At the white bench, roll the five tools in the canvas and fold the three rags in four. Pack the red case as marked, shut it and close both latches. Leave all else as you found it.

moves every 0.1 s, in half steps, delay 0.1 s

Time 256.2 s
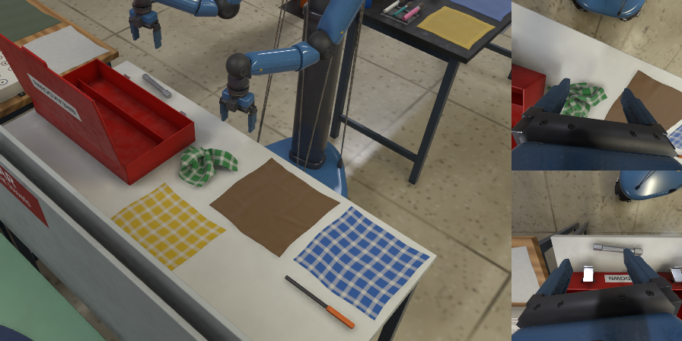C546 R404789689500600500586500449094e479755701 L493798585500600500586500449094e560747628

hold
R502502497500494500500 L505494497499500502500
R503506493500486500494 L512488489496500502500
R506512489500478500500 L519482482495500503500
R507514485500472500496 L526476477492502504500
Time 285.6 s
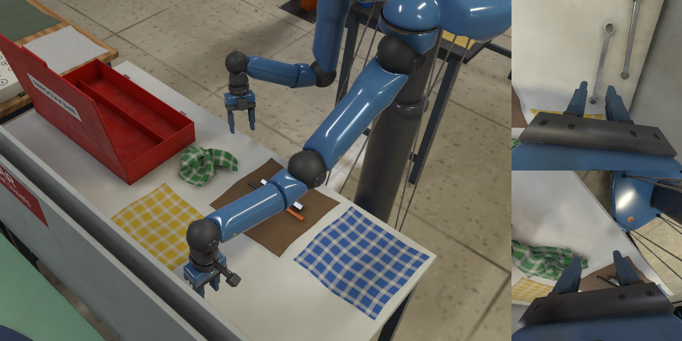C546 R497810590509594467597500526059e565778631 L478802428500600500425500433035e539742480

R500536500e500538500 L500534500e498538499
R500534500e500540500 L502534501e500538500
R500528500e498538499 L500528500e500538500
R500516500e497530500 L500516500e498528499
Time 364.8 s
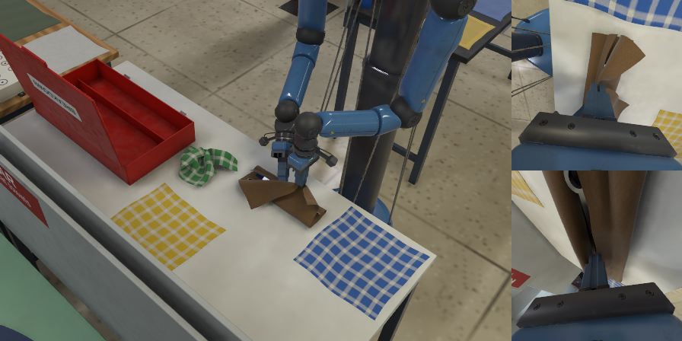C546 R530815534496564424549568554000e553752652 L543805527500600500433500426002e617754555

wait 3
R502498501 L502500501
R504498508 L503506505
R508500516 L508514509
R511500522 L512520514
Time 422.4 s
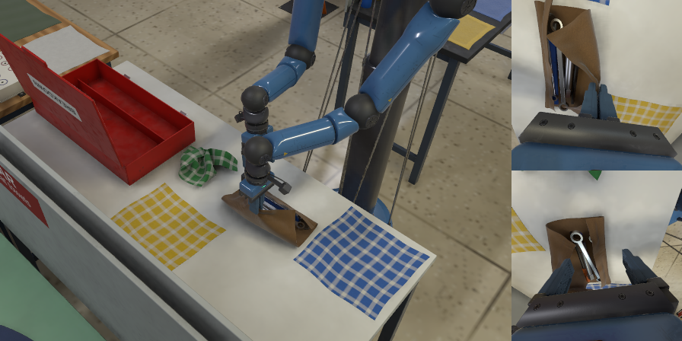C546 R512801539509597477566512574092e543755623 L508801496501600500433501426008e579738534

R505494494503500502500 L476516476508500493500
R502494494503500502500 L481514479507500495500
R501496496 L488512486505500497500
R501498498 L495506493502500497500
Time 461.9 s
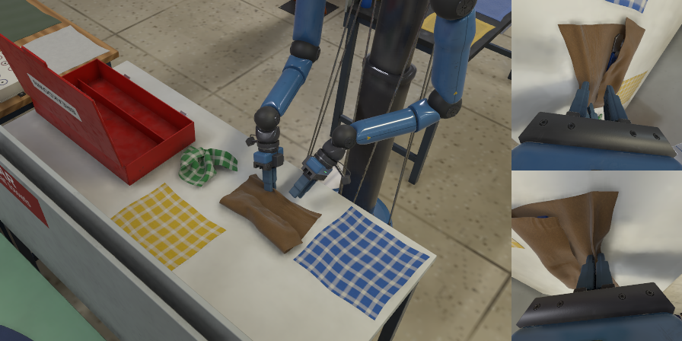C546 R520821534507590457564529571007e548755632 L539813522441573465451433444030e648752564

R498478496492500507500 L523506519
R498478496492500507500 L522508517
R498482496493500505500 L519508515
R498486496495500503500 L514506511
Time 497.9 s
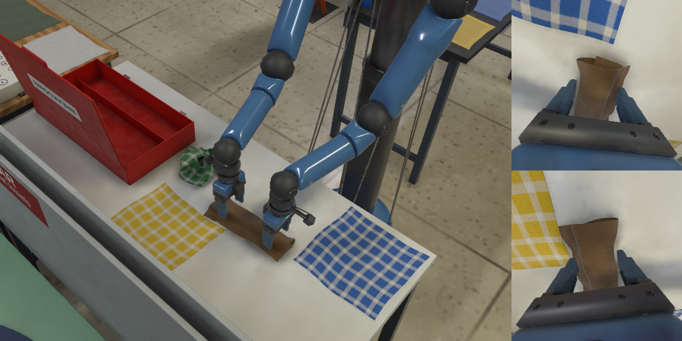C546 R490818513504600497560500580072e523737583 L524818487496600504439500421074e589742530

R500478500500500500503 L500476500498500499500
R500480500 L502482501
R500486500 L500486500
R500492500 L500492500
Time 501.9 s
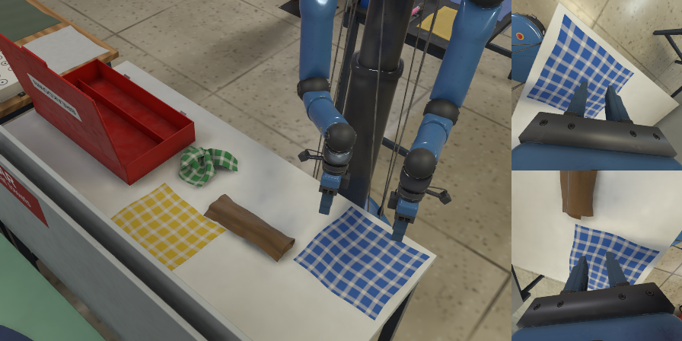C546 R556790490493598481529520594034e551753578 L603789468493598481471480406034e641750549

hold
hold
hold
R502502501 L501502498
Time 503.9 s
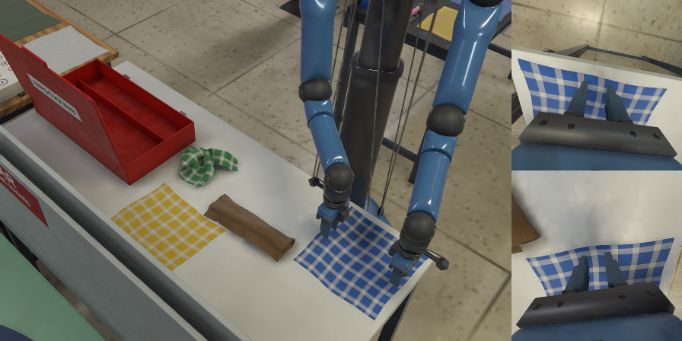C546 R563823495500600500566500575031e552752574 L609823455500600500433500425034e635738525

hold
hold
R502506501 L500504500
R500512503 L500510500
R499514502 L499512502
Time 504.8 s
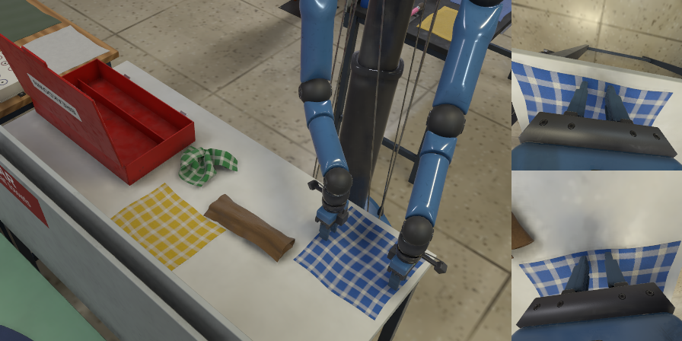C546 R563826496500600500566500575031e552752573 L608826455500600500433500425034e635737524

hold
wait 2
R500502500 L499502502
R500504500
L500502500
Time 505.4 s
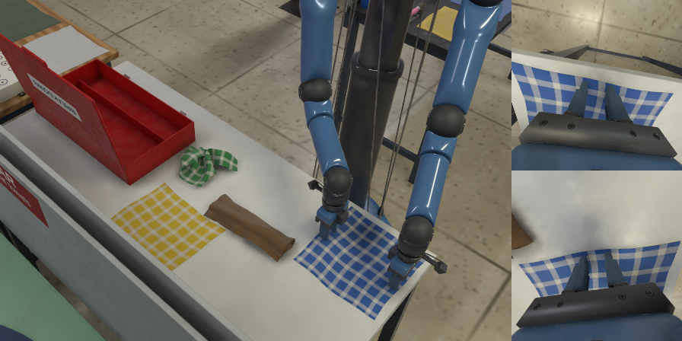C546 R563826496500600500566500575031e552752574 L608826455500600500433500425034e635737524

R500504500500500500495 L500504500500500500490
L500504500500500500490
L500504500500500500490
hold
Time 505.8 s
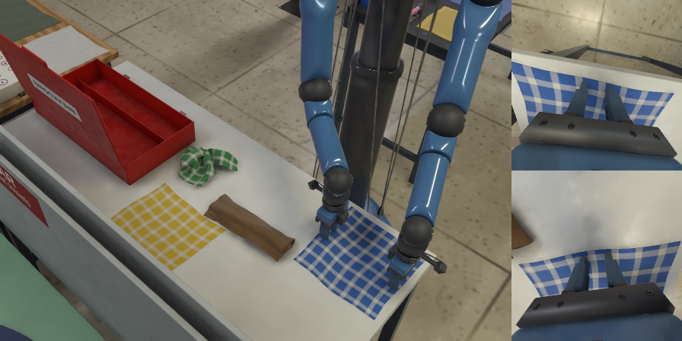C546 R563826496500600500567500575030e552752573 L608827455500600500433500425034e634737524

L500504500500500500503
hold
R500504500500500500495 L500506500501500498494
hold
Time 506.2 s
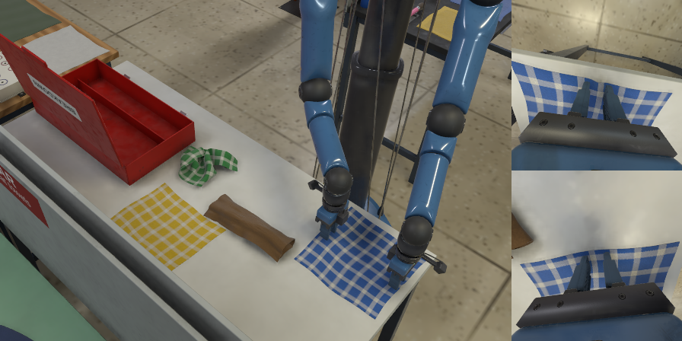C546 R563826496500600500566500575026e552752573 L608827455500600500433500425027e634737524

L500504500500500500500
hold
R500506500500500500496 L502504501500500500496
R500504500
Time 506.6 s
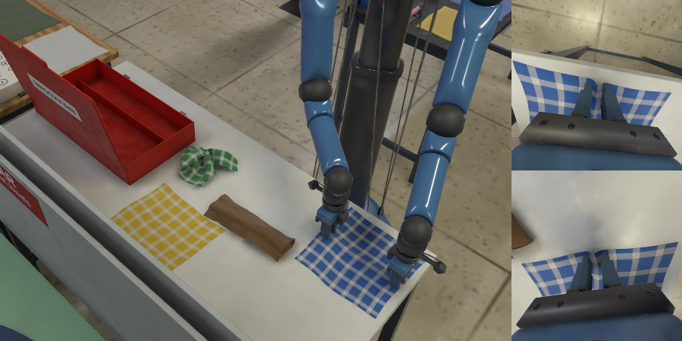C546 R563826496500600500566500575021e552752573 L608827454500600500433500425021e634736523

R499504502500500500495 L502506501500500500494
hold
R499504502500500500496 L502506501502500501497
hold
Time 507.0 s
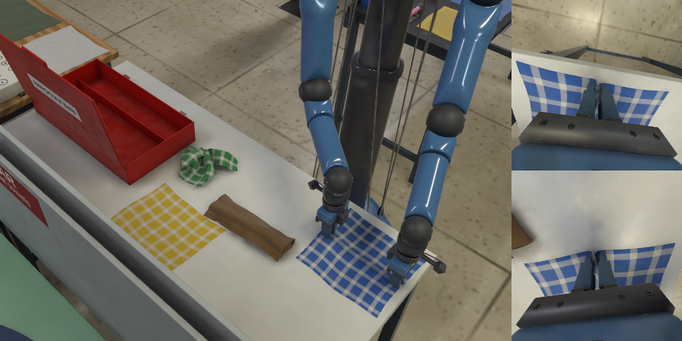C546 R563826496500600500566500575012e552752574 L608827455500600499433499425012e634737524

L502506501501500498500
hold
R498506499500500500497 L503504500500500500497
hold
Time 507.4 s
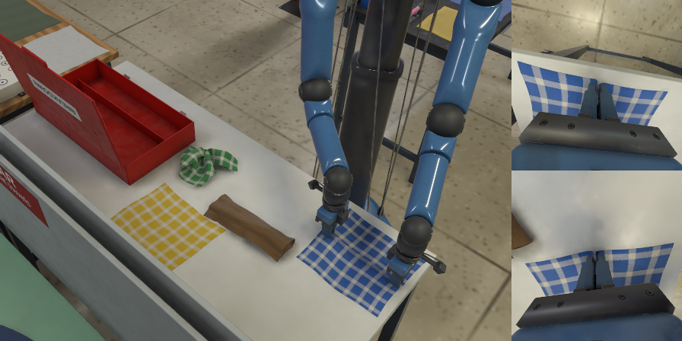C546 R563826496500600499566500575008e552752574 L608827455500600500433500425009e634736523

R499506502 L502506501
hold
hold
hold
hold
R499504502
hold
R499506502
hold
hold
hold
hold
hold
hold
hold
hold
R499508502
R499506502
hold
hold
hold
hold
hold
hold
hold
hold
hold
hold
hold
hold
R499508502
hold
R499506502
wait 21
R499500502 L502500501
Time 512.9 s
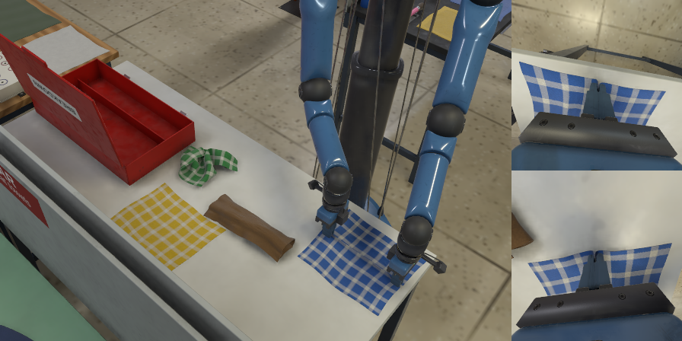C546 R563826496500600499566501575002e552752574 L608827455500600500433500425003e634737524

R499490502 L502490501500500500500
R499480502499500502500 L501480498499500502500
R499474502498500503500 L501472498
R499470502 L502468501496500502500
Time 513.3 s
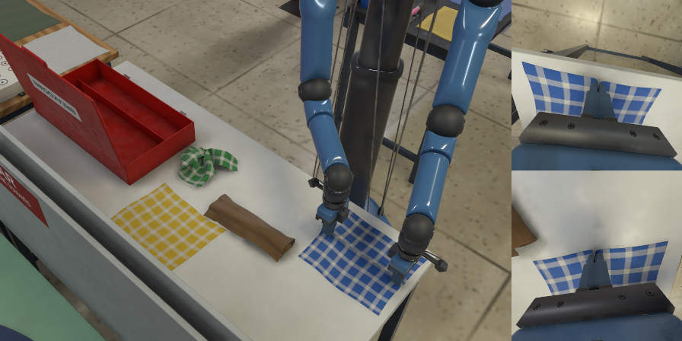C546 R563823496499600499566501575002e552752575 L608824454499600499433499425003e635738526

R499470502499500502500 L502470501
R499472502498500503500 L501472498499500502500
R499472502 L501472498499500502500
R500478500500500503500 L501478498
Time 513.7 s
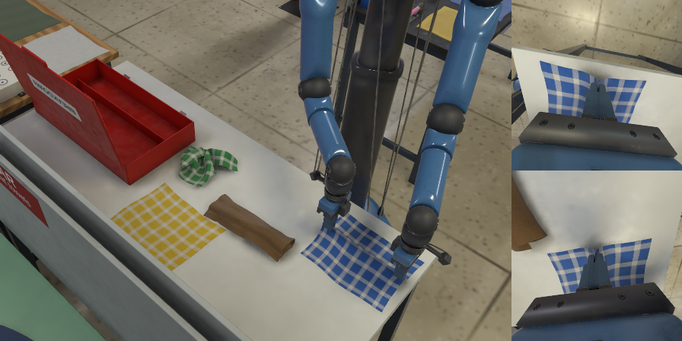C546 R563817496498600497566504575002e551753577 L608817455497600498433497426003e637741529

R500486500 L501484498499500502500
R499492502 L501490498
hold
hold
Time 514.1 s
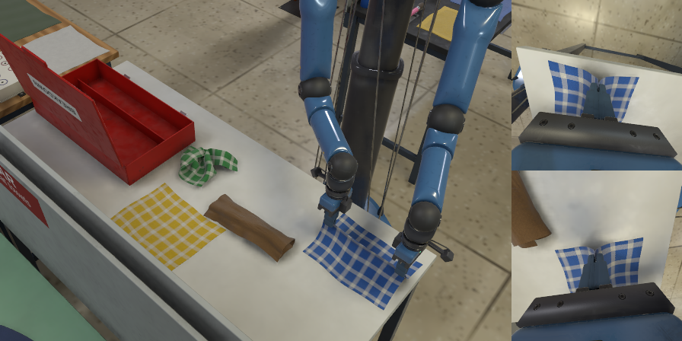C546 R563814496497600497566505575002e552753577 L608814455496600497433496426003e637742530

hold
hold
R497490498499500502500 L500488497497500500500
R494476495498500503500 L497476495496500502500
R492466491496500505500 L495466491495500503500
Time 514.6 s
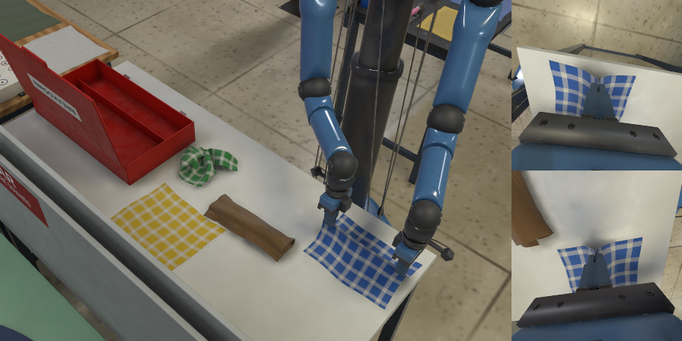C546 R563812496496600496566505575002e552753577 L608812454496600496433494426003e638742531

R490460490493500505500 L493458489492498504500
R490456490492500507500 L493456489492498504500
R489458491495500506500 L492456488493500505500
R487458487494500508500 L490458484493500505500
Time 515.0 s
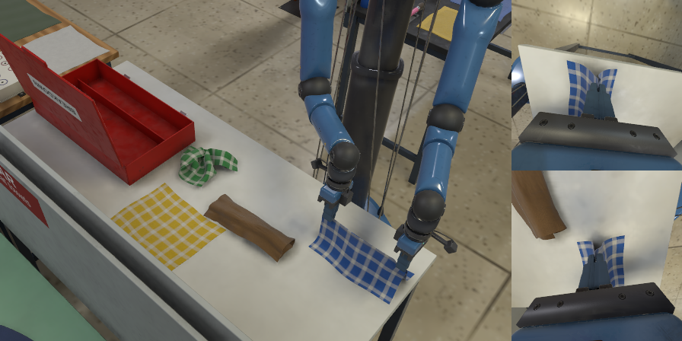C546 R561803493492599491566512574002e552753577 L606803452493599491434488426003e638743532

R484460482494500508500 L487460482492500507500
R479466478491500508500 L482464478491500508500
R476468476490500510500 L478468473488500508500
R476470476490500510500 L477470471488500508500
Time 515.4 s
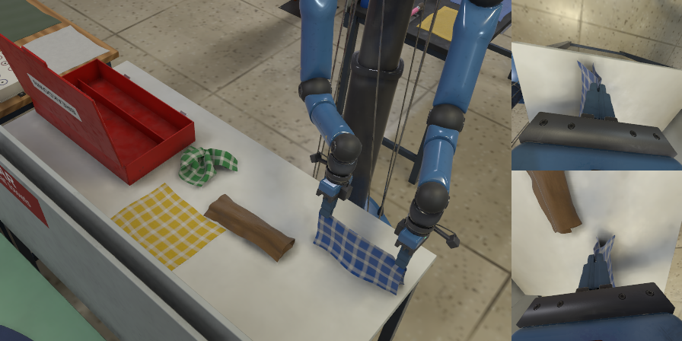C546 R557795489487598485565520573002e552752576 L603795448487598485435480427003e638743532

R479472475491500508500 L480470474491500508500
R482480481494500508500 L483476479492500507500
R486484486495500506500 L487484484493500505500
R491490493 L492490491
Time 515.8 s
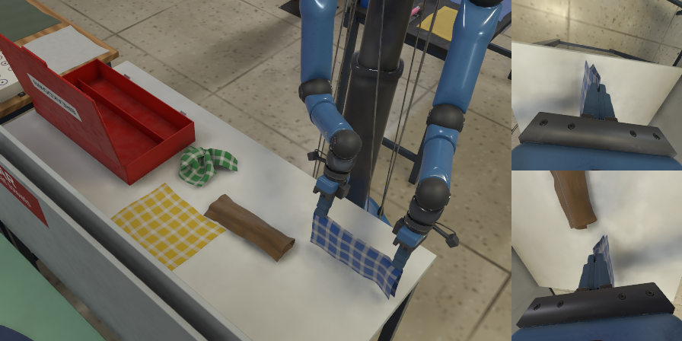C546 R553790484481596479564528572002e552752573 L599790443482596479436472428003e637742530

hold
hold
L501500498
hold
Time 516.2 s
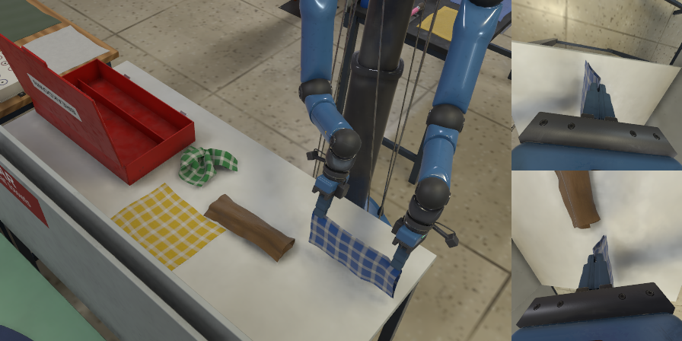C546 R552789484481596478563529572002e552752573 L598789443481596478436471429003e637741530

hold
hold
hold
hold
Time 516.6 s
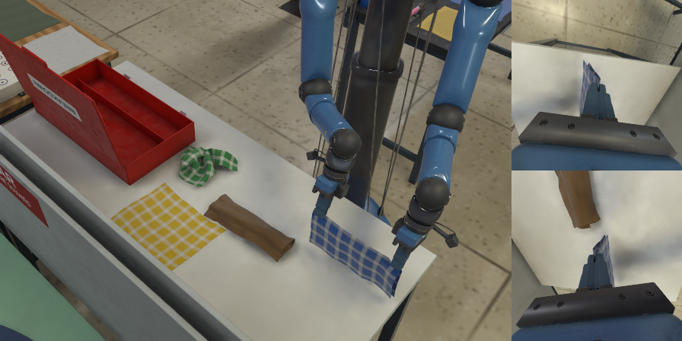C546 R552789483481596478563529572002e552752573 L598789442481596478436471429003e637741530

hold
hold
hold
hold
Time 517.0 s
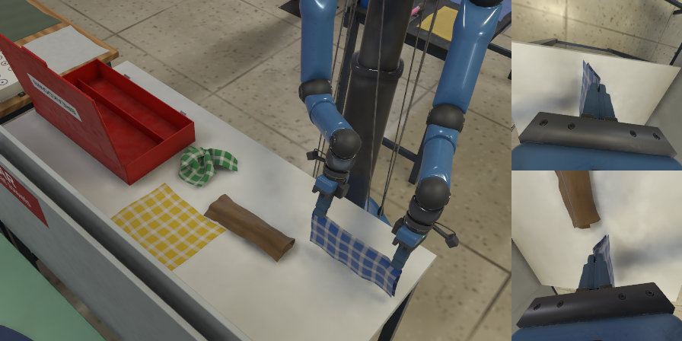C546 R552789484481596478563529572002e552752573 L598789442481596478436471429003e637741530

hold
hold
hold
hold
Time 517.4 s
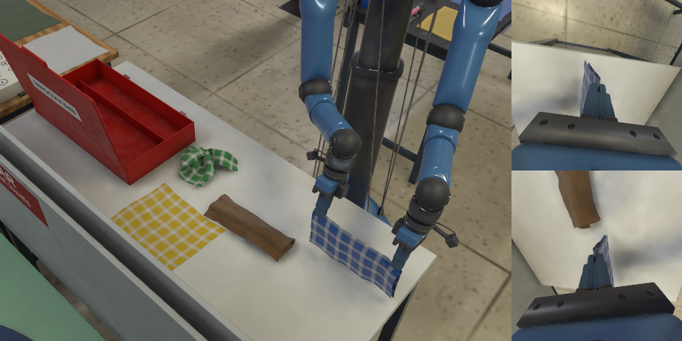C546 R552789483481596478563529572002e552752573 L598789442481596478436471429003e637741530

hold
hold
hold
R502510501498502503500 L503508500496500502500
R503520505495502503500 L505518504495500503500
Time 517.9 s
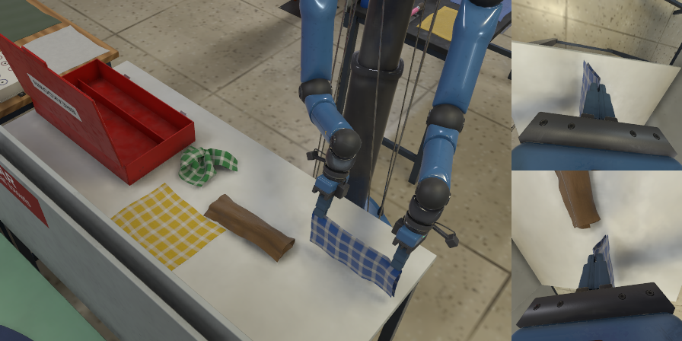C546 R552789483480596478563530571002e552752573 L598789442480596478436470429003e637741530

R505528509493500505500 L508528506493500505500
R510532510495500506500 L511530509493500505500
R515530517495500506500 L516528515493500505500
R518528522493500505500 L519526518493500505500
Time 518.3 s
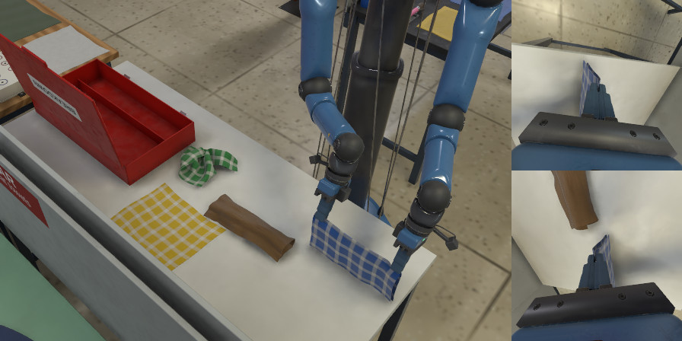C546 R553795485476594474563535570002e552753577 L600795444477594474437465430003e639744534

R520526523495500503500 L521524522495500503500
R520524526496500505500 L521522522495498503500
R520524523495500506500 L521524522493498505500
R520526523493500505500 L519524521493500505500
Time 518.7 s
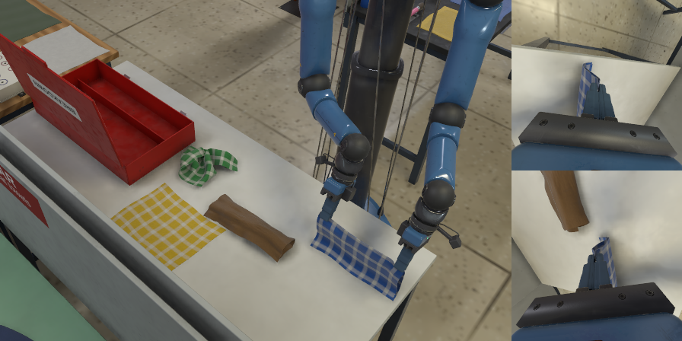C546 R558800490473592470561540568002e552754583 L604801449474592470439460431003e643748542

R520526523493500505500 L519524521493500505500
R518526525495500506500 L519524521493500505500
R518524522495500506500 L521524522493500505500
R520526523493500505500 L521522519493500505500
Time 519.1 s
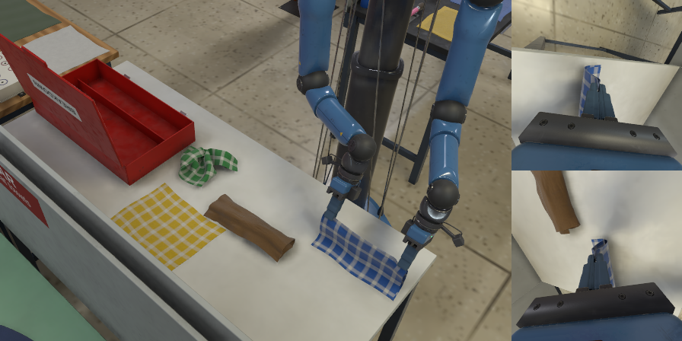C546 R562806495469589466559546566002e551755589 L608806454470589466441454434003e647751550

R520526523493500505500 L519524521493500505500
R518524522493500505500 L518524522493500505500
R518524522495500503500 L518524522493500505500
R520524523495500503500 L519522521493500505500
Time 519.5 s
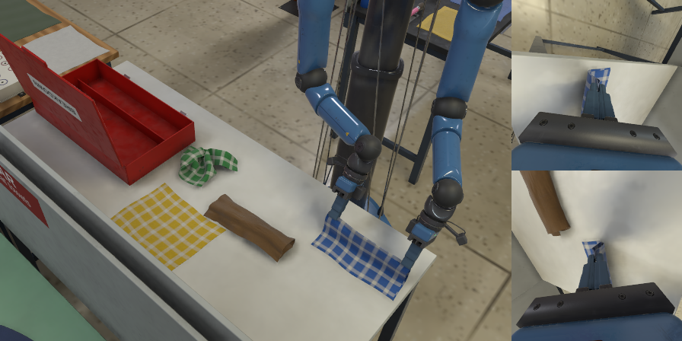C546 R566811500466586461557552564002e550755593 L612811458466586462443449436003e650753558

R520524523495500506500 L519522521493500505500
R518524522495500506500 L519524521493500505500
R519524521493500505500 L519524521493500505500
R519524521493500505500 L519524521493498505500
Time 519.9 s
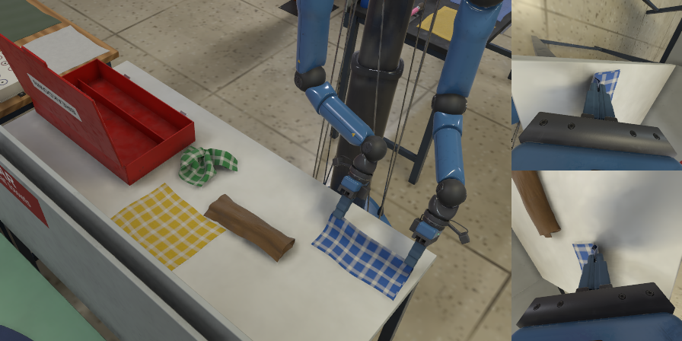C546 R571817505462582458555557561002e549755595 L617817463463582457445443439003e652755565

R518522522495500506500 L520524523493498505500
R518520522495500506500 L520522523493500505500
R518518522495500503500 L519518521493500505500
R518516522495500503500 L519514521496500505500
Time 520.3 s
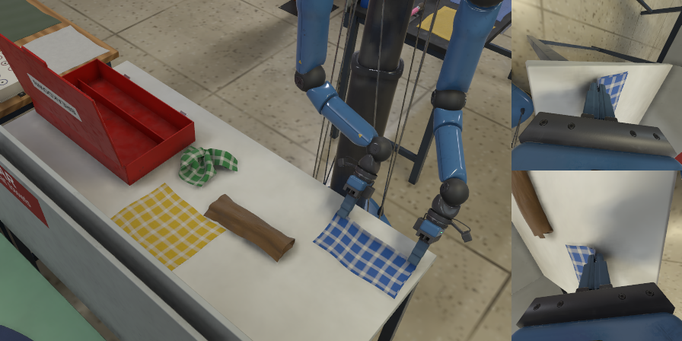C546 R575822509459579454552562558002e549755595 L621822468459579453448438441003e653755572

R515512517496500505500 L515512517496500505500
R511508512498500503500 L510510513
R507504508 L505504507497500500500
L502500501
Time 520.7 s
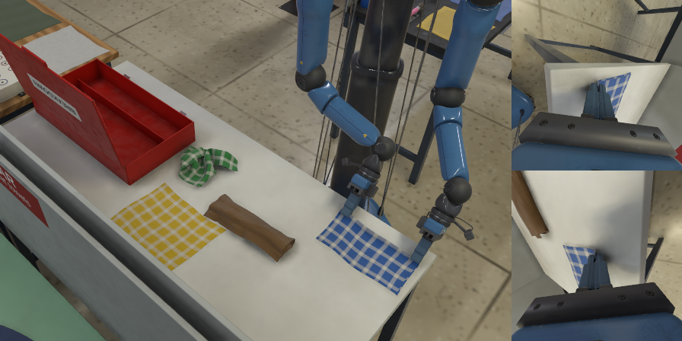C546 R578824513457576452551565557002e550755595 L624824472457576451449435443003e654755576

hold
hold
R500498500501500498513 L502496501502500501513
R502496501 L503494502503500500500
hold
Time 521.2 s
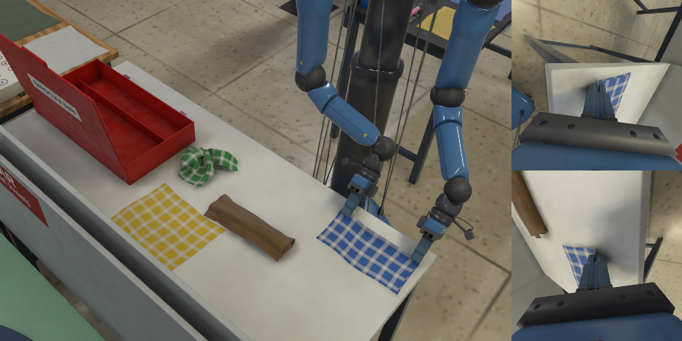C546 R578824513457577452551564557002e550755595 L624824472457576451449435443003e654755576

hold
hold
hold
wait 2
R508484509500500500503 L507486511
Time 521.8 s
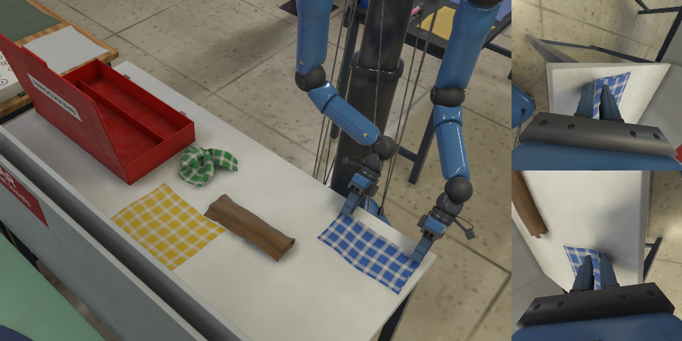C546 R578824513457577452551564557015e550755595 L625824472458577452449436443016e654755576

R513470516500498500506 L513470518500500500505
R511464506502492497500 L513464523503494500500
R503464493507486495508 L508466522508488499508
R493470477511480493500 L499472517514482496500
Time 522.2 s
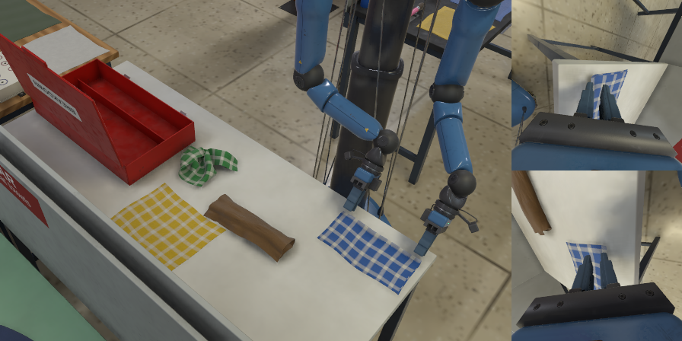C546 R580818515459577452550563559021e548755597 L627818475459577452450436441020e654755581

R486478460515472491500 L493478512518476494500
R481480454516470490500 L491480511518472494500
R481478454516470490505 L490478512518472494505
R484478456515470491500 L492478514518474494500
